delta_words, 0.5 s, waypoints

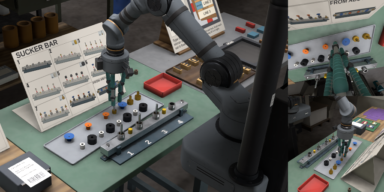R -62 980 1532, 0 100 0, 16 0 99, 25. Camera 1046, 3 53 85, 100 -5 0

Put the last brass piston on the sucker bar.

R down 22 tipaway 0
